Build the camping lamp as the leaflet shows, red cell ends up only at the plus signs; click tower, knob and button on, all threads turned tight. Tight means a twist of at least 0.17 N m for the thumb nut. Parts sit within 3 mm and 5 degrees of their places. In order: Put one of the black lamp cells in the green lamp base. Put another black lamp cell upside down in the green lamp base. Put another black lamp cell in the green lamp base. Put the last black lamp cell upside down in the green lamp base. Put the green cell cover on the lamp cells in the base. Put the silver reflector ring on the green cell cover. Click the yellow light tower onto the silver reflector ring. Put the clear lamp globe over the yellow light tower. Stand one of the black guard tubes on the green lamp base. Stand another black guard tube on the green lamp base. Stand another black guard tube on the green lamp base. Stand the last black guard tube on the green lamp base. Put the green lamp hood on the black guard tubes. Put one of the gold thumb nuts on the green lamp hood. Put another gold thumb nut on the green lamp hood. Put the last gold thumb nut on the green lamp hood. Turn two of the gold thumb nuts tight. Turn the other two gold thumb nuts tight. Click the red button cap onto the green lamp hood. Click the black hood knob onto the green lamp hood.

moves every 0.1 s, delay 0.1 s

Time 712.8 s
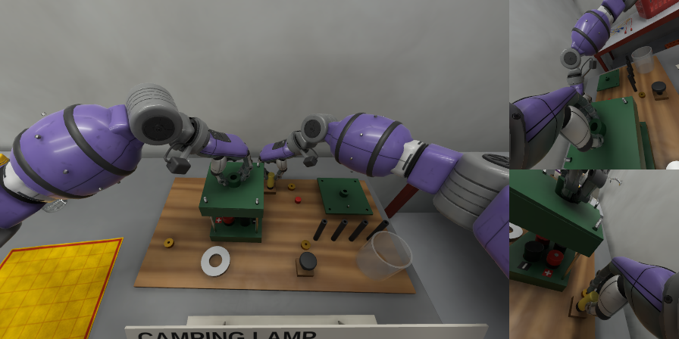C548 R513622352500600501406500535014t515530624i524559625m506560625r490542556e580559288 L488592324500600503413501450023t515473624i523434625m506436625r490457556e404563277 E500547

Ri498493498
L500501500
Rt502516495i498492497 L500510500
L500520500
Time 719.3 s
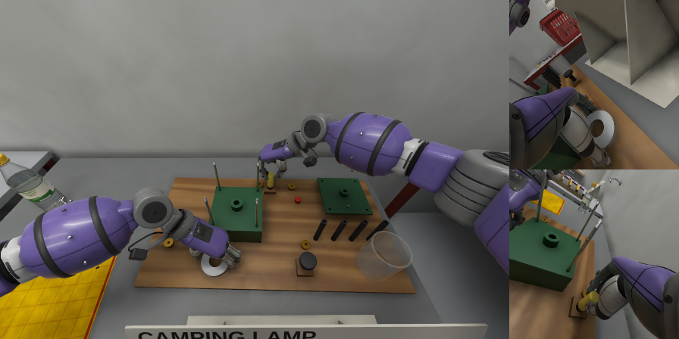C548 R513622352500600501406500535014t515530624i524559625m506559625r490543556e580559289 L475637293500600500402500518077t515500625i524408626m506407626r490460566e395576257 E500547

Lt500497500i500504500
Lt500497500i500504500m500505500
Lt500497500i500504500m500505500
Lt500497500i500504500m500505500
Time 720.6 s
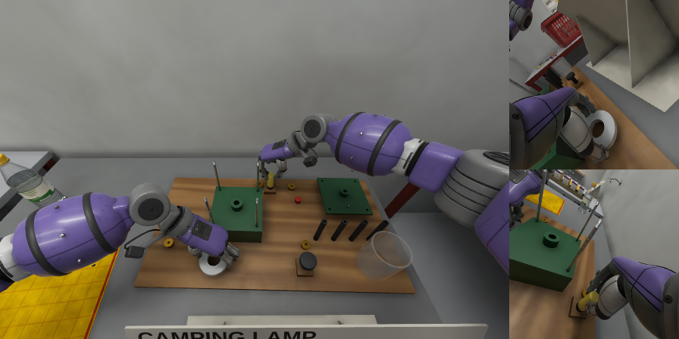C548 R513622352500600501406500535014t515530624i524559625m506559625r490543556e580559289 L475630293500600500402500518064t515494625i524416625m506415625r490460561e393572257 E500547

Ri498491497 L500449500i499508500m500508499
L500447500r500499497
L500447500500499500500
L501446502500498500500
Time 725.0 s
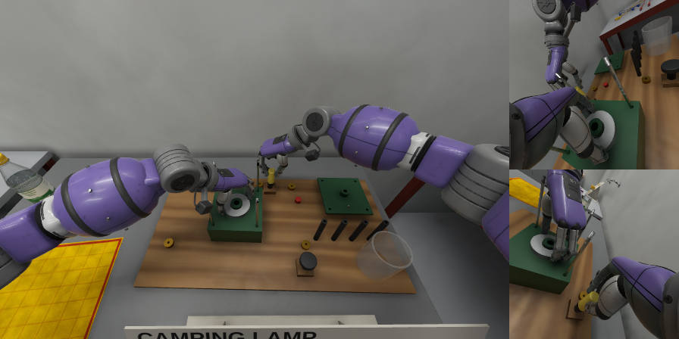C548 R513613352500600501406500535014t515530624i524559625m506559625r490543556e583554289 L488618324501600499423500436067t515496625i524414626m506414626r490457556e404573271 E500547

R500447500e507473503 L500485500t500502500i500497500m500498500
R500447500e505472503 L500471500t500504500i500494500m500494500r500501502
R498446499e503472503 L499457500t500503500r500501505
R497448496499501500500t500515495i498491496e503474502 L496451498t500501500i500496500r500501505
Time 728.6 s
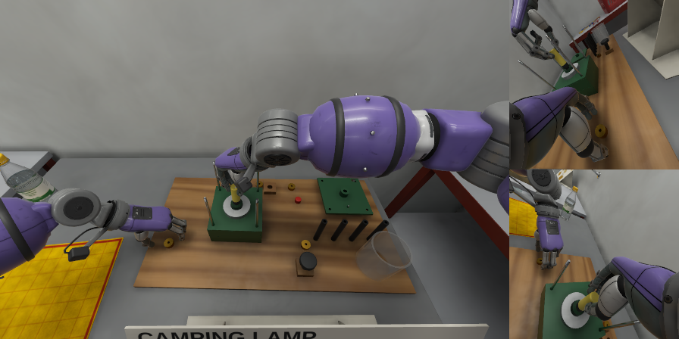C548 R488602323502600501424501565014t515529624i523558625m506559624r490543556e579544293 L441634305500600500406500467056t515490625i524417626m506420626r490460566e380559243 E500547

L501504500t500496500i500505500m500505500
L501503500t500496500i500505500m500506500
L500503500t500496500i500505500m500506500
L500504500t500496500i500506500m500506500
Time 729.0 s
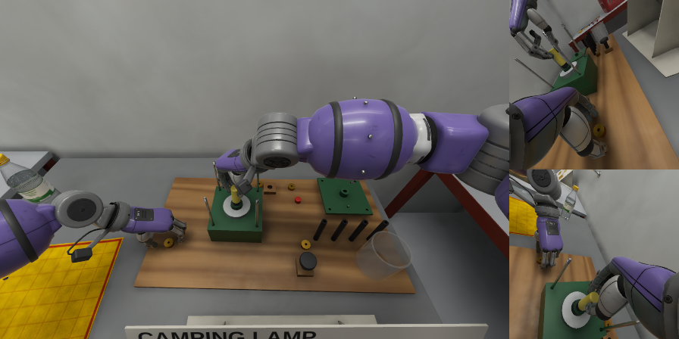C548 R488602323502600501424501565014t515529624i523558625m506559624r490543556e579544293 L441635305500600500406500467045t515485625i524423626m506427626r490460566e380559243 E500547

L500504500t500496500i500506500m500506500
L500503500t500495500i500506500m500506500
L500503500t500495500i500506500m500506500
Lt500495500i500506500m500506500
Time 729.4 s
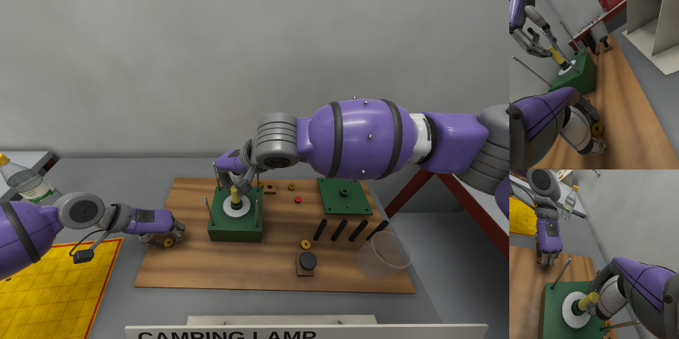C548 R488602323502600501424501565014t515529624i523558625m506559624r490543556e579544293 L441637305500600500406500466032t515480625i524431626m506435626r490460566e381560243 E500547

Lt500495500i500506500m500506500
Lt500495500i500506500m500506500
Lt500494500i500507500m500506500
L500500500t500494500i500507500m500506500
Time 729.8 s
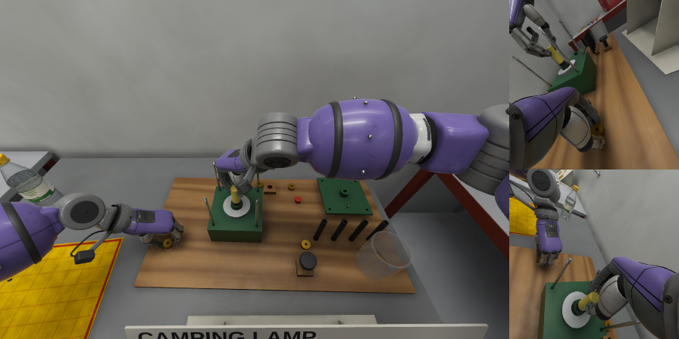C548 R488602323502600501424501565014t515529624i523558625m506559624r490543556e579544293 L441637305500600500406500467019t515474625i524438626m506442626r490460566e381560243 E500547

Lt500499499i500507499m500501499
Lt500494499i499503499m500504498
Lt501486497i499505498m499506497r500500498
Lt502481495i498506497m499507496r500500497
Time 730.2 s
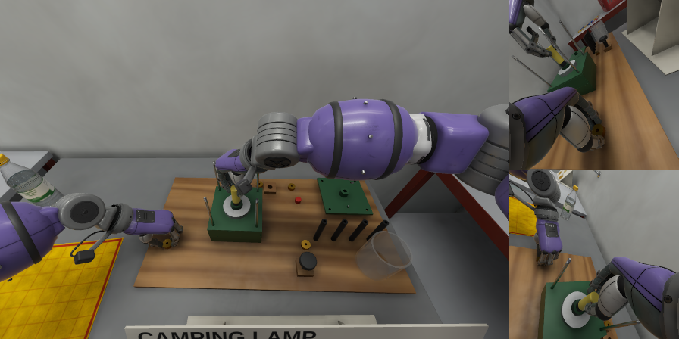C548 R488602323502600501424501565014t515529624i523558625m506559624r490543556e579544293 L441637305500600500406500467016t515473625i524441626m506443626r490460565e381560243 E500547

hold
Lt502482495i498509497m500509497r500500497
Li498511497m500509497r500500497
hold
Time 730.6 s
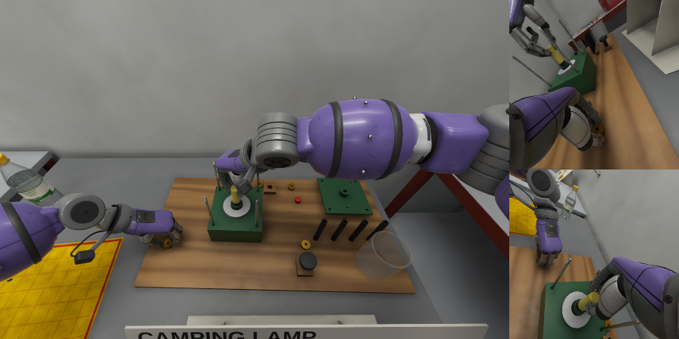C548 R488602323502600501424501565014t515529624i523558625m506559624r490543556e579544293 L441637305500600500406500466015t515472624i524440626m506444626r490460561e381560243 E500547

Lt501482495r500500497
Rt504521494i498491497m500491496
R500503500t505527491i498488496m499488494 Lt502481494m499510495r500499497
R500505500t504528490i498487495 Li498511496
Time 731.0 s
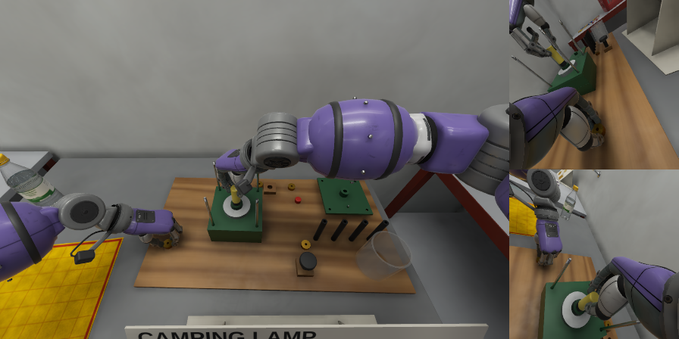C548 R488603324502600501424501565013t516530624i523558625m506559624r490543556e579544293 L441637305500600500406500467015t515472625i524440626m506444626r490459557e381560243 E500547

R500507500m499487493
R500510500i497486494 Lm500509496r500499499
R501512500
R501514500
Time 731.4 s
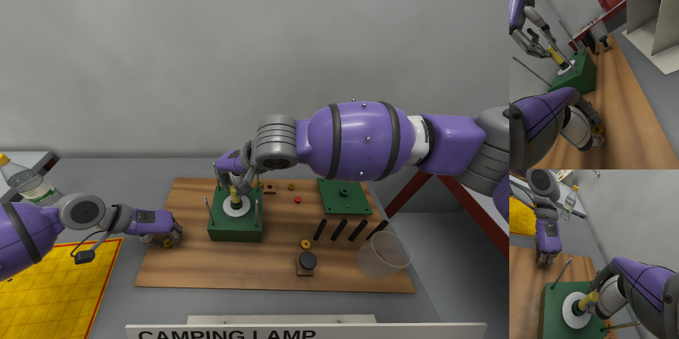C548 R487603324501600502424500565013t516530624i523558625m505558623r490543556e579545293 L441637305500600500406500467015t515473624i524441626m507444626r490458556e381560243 E500547

Rt502528489i498488496m500489496
hold
hold
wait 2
R502507499t502525491i499489496m501490496
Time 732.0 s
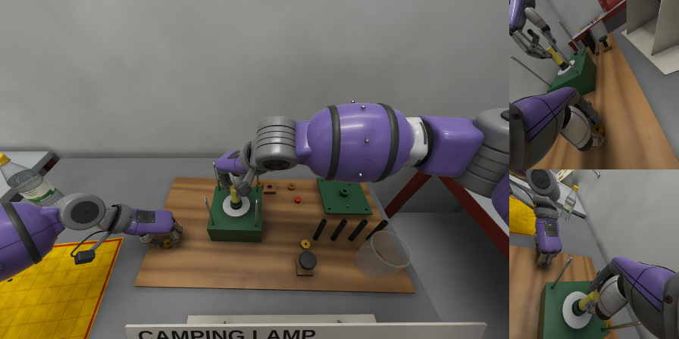C548 R487604324501600502424500565013t515530624i523558625m505558624r490543556e579546293 L441637305500600500406500467015t515473624i524441626m507444626r490458556e381560243 E500547

R502503499t502524491i499490496m501491496
R501500500t502522492i498490496
R501498500m500491496
R500496500t501521493i498491496
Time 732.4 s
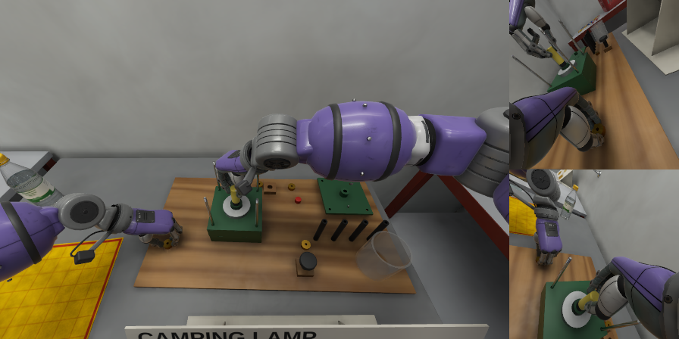C548 R488603324502600501424501565013t516531624i524559625m506559625r490543556e579545293 L441637305500600500406500467015t515473624i524441626m507444626r490458556e381560243 E500547

R500495500t501520493
hold
hold
hold
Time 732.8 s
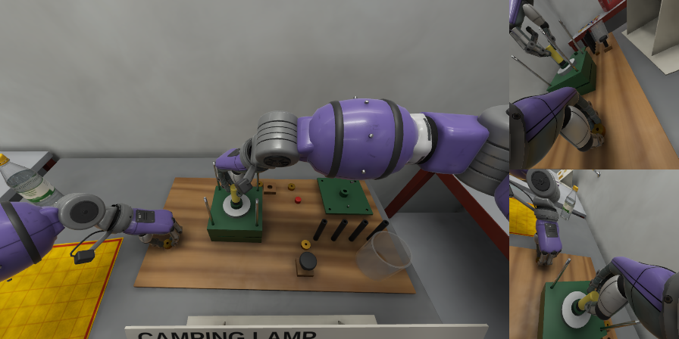C548 R488602324502600501424501565013t516531624i524559625m506559625r490543556e579545293 L441637305500600500406500466015t515473624i524441626m507444626r490458556e381560243 E500547

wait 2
R500502500t501518494i498492497m499491496
R500504500m499492496
Rt501517495
Rm500492497
Ri498492498
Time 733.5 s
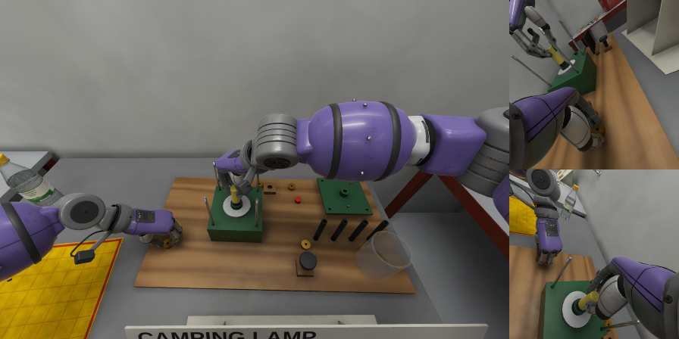C548 R488603324502600501424501565015t516530624i524559625m505560625r490543556e579545293 L441637305500600500406500467015t515473624i524441626m507444626r490458556e381560243 E500547

hold
Rt501513496i499494498m500494497
Rt500504499i500498499m500498499
Rt500499500i500500499m500501500
Rt500499500i500501500m500501500
Rt500499500i500502500m500502500
Rt500498500i500503500m500502500
Rt500495500i500507500m500507500r500499502
Rt500490500i500512500m500512500r500499505
Rt499486500i500516501m501516501r500499505
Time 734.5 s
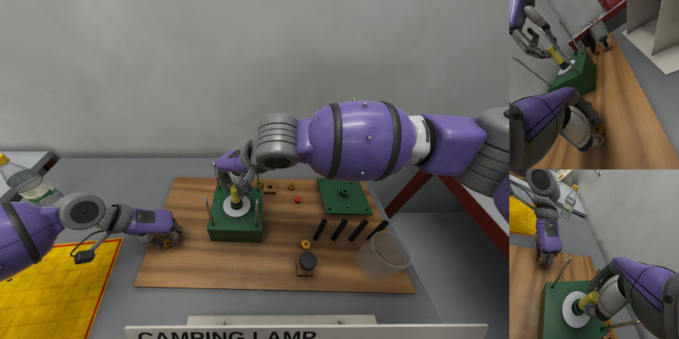C548 R488603324502600501424501565030t516523625i524568625m505568625r490542558e579545293 L441637305500600500406500466015t515473624i524441626m507444626r490458556e381560243 E500547

Rt499484500i500517501m501518501r500499506
Rt500483500i500518500m501518500r500499505
Rt500483500i500517500m500518500r500499504
Rt500482499i500518499m500517499
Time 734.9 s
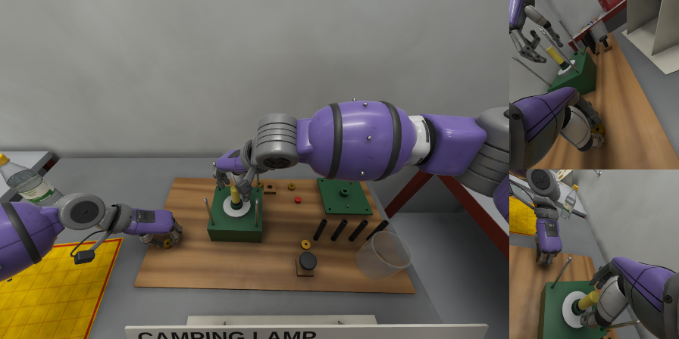C548 R488603324502600501424501565068t515505625i524588626m506588625r490541564e579545293 L441637305500600500406500466015t515473624i524441626m507444626r490458556e381560243 E500547

Rt500486499i500514499m500515500
Rm500509500r500500501
hold
hold
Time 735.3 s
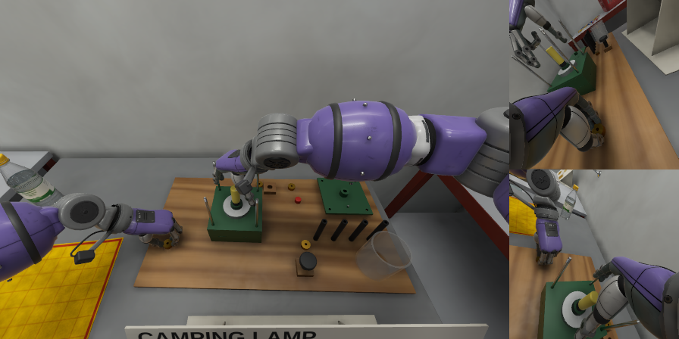C548 R488603324502600501424501565096t515489623i524605625m506605626r490540566e579545293 L441637305500600500406500466015t515473624i524441626m507444626r490458556e381560243 E500547

R500499500
R500496500
R500484500
R502472499e503481501
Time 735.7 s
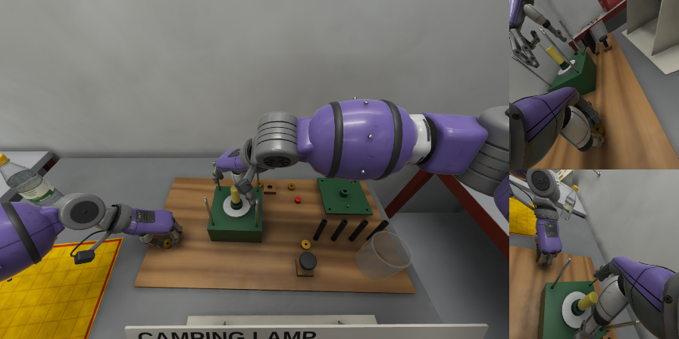C548 R488599324502600501424501565096t515489623i524605625m506605626r490540566e579544293 L441637305500600500406500467015t515473624i524441626m507444626r490458556e381560243 E500547

R510467496500497500500
R521471492500492500500
R537486488499487500500
R548501484499482500500
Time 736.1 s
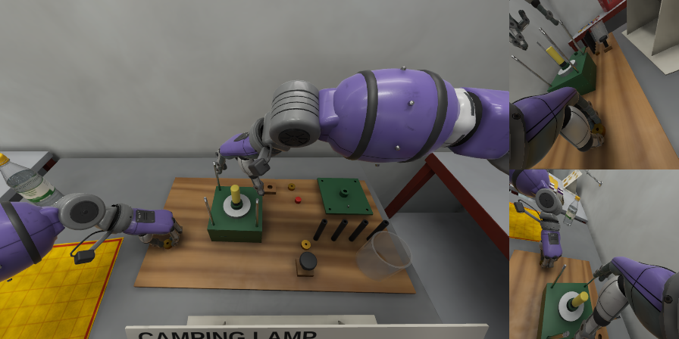C548 R496589321502600501418501557096t515489623i524605625m506605625r490540566e589537289 L441637305500600500406500467015t515473624i524441626m507444626r490458556e381560243 E500547

R554511481499480500500
R554513481499480500500
R554513481499481500500e540502460
R553512481499481500500e533502461
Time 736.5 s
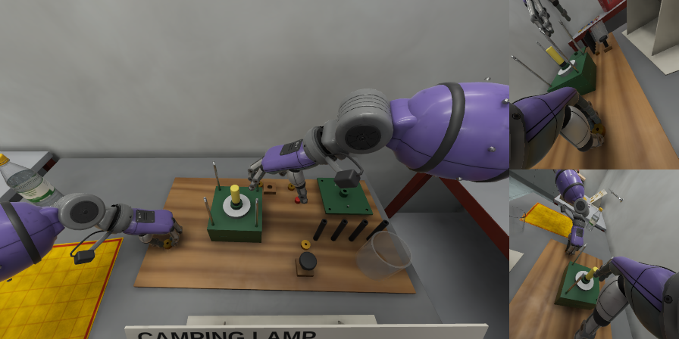C548 R518594313501600501405501532096t515489623i524605625m506605625r490540566e607538273 L441637305500600500406500466015t515473624i524441626m507444626r490458556e381560243 E500547

R554512481499480500500e530502460
R554513482499480500500e524503463
R555513482499480500500e520502465
R555513481499480500500
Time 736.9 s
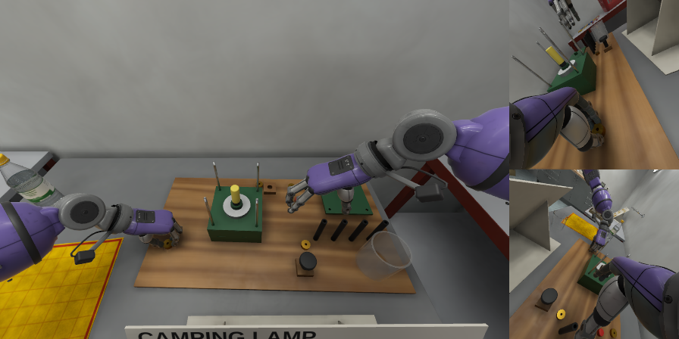C548 R540598305500600501400500504096t515489623i524605625m506605625r490540566e618539257 L441637305500600500406500466015t515473624i524441626m507444626r490458556e381560243 E500547

R554513481499480500500
R554513481499480500500
R555513481499480500500
R554513481499480500500
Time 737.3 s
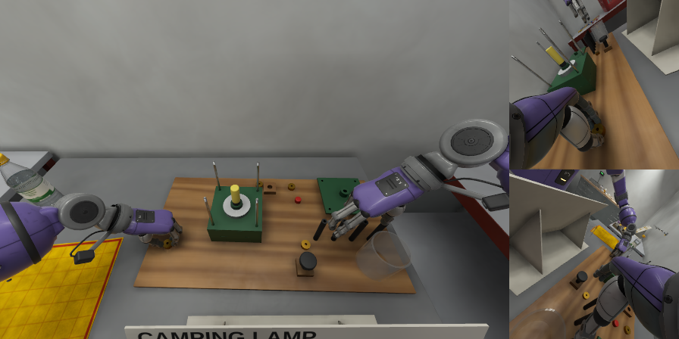C548 R563603297499600501403499475096t515489623i524605625m506605625r490540566e623539245 L441637305500600500406500467015t515473624i524441626m507444626r490458556e381560243 E500547

R543515485499484499500
R532516489499488499500
R519512494499493499500
R508505498
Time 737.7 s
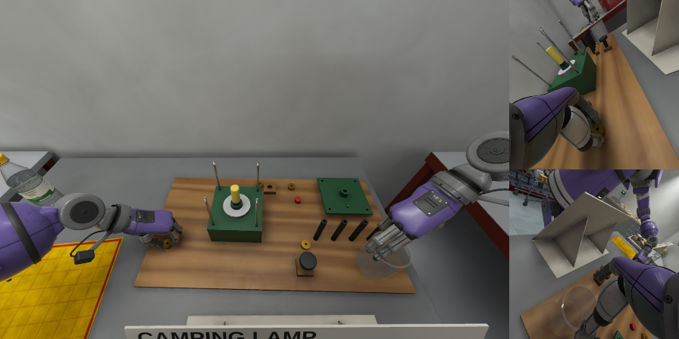C548 R576609292499600500409499459096t515489623i524605625m506605625r490540566e623540241 L441637305500600500406500466015t515473624i524441626m507444626r490458556e381560243 E500547

hold
hold
hold
R500508500
R501516500500500499500
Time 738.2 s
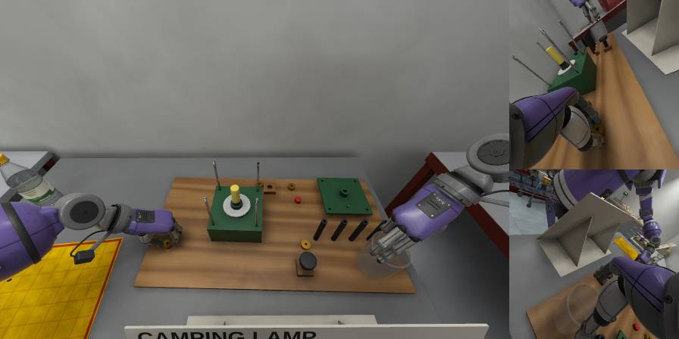C548 R577609292499600500409500458096t515489623i524605625m506605625r490540566e623540241 L441637305500600500406500467015t515473624i524441626m507444626r490458556e381560243 E500547

R501520499
R501518500
R500512500
hold
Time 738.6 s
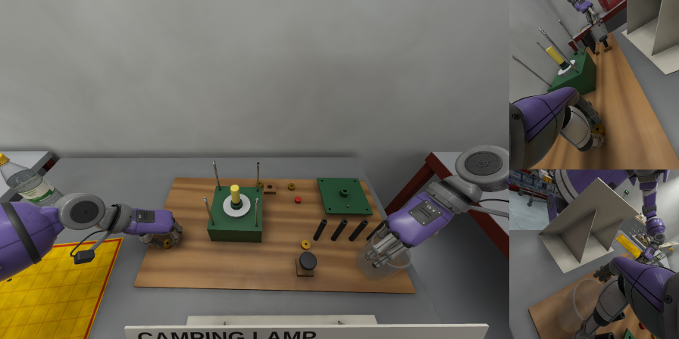C548 R577617292500600500409500458096t515489623i524605625m506605625r490540566e623542243 L441637305500600500406500467015t515473624i524441626m507444626r490458556e381560243 E500547

hold
hold
Rt500509501i500493501m500496500 Lt503481495r500499500
hold
Ri500494500m500495500
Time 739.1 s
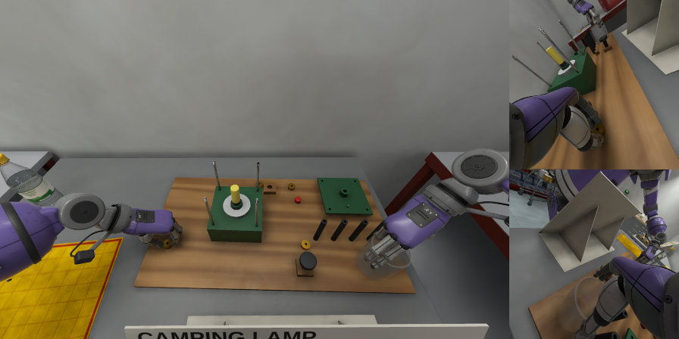C548 R577617292500600500409500458093t515494624i524600626m506603625r490540566e623542243 L441637305500600500406500466015t515473625i524441626m507444626r490457556e381560243 E500547

Rt500505500i500496500m500495500
Rt500505500i500496500m500495500
Rt500505500i500495500m500495500
Rt500501500i500501500m500495500
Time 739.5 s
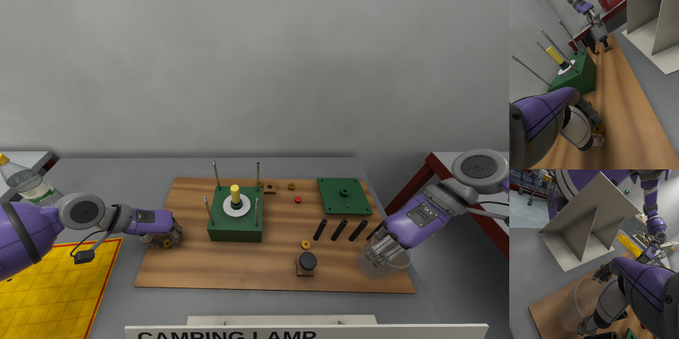C548 R577617292500600500409500458080t515500624i524595625m506596625r490540566e623542243 L441637305500600500406500467015t516473625i524441626m507444626r490457556e381560243 E500547

Ri500501500m500495500
Rt500505500i499498500m500499500
Rt500511501i499494501m500498500r500500498
Rt500517501i499492501m500495500r500500497
Rt500517501i500492501m500493500r500500497
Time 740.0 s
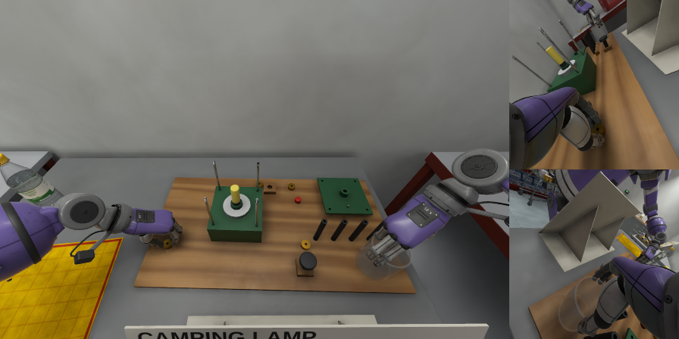C548 R577617292500600500409500458078t515502624i524595626m506595625r490540564e623542243 L441637305500600500406500467015t516473625i524441626m507444626r490457556e381560243 E500547

Ri500491501r500500497
Rm500492500r500500497
Rr500500497
Rr500500497
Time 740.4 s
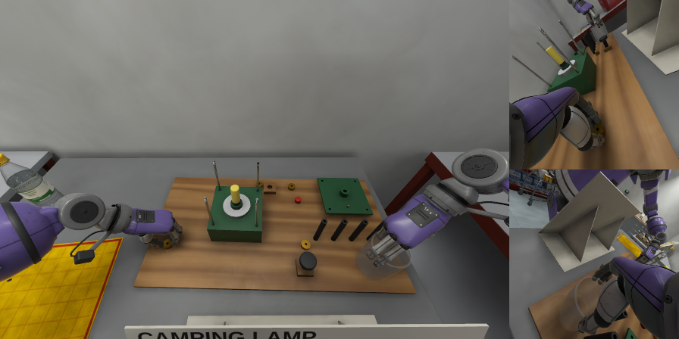C548 R577617292500600500409500458078t515502625i524594626m506595625r490540561e623542243 L441637305500600500406500467015t516473625i524441626m507444626r490457556e381560243 E500547

hold
Rr500501497
hold
hold
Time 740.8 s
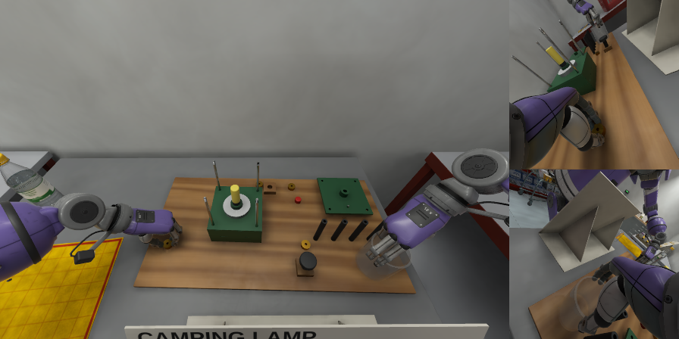C548 R577617292500600500409500458078t515502625i524594626m506595625r490541557e623542243 L441637305500600500406500467015t516473625i524441626m507444626r490457556e381560243 E500547

R501499500t501516500r500501499
R501498500
R500490500 Lt501480494m499508496
R499477500
R499463500
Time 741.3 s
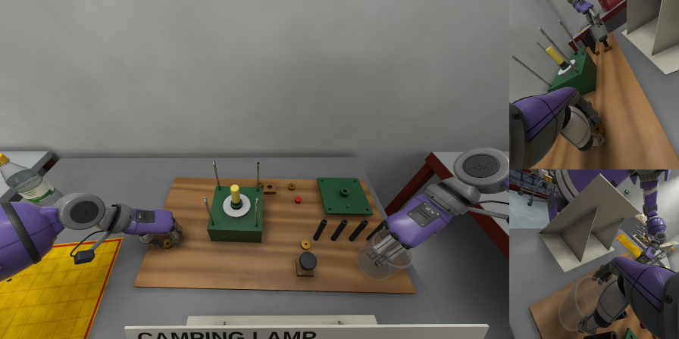C548 R577613292500600500409500458078t515502625i524594626m506595625r490542556e623541242 L441637305500600500406500467015t515473625i524441626m506444626r490457556e381560243 E500547

R499451501
R493447503499503500500e502486497
R482449506499507500500
R468455511500512500500
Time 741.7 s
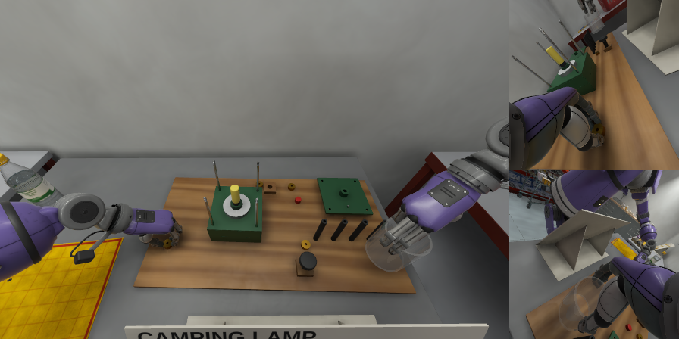C548 R575594292500600500408500461078t515502625i524594626m506595625r490542556e624536240 L441637305500600500406500467015t515473625i524441626m506444626r490457556e381560243 E500547

R458464515500515500500
R451472517500518500500
R448479518500519501500
R446482519500520501500e490494528
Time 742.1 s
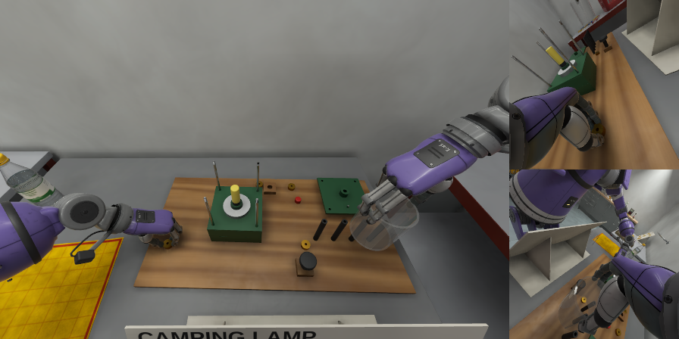C548 R557580299501600500401501483078t515502625i524594626m506595625r490542556e621534248 L441637305500600500406500467015t515473625i524441626m506444626r490457556e381560243 E500547

R447483519500519501500
R446483519500520500500
R447484519501520500500
R446483519501520501500e475486537
